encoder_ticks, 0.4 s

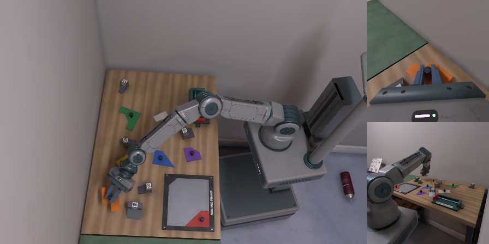R joints 13 68 41 60 1 19 129, 859 179 71, 59 52 -62, 67 -74 0, 17. Torso joints 525. Base. Camera 767 687 1581, -16 -47 -87, -98 19 8
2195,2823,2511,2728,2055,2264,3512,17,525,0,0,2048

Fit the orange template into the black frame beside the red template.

2262,2670,2521,3057,2106,2075,3537,0,525,0,0,2048
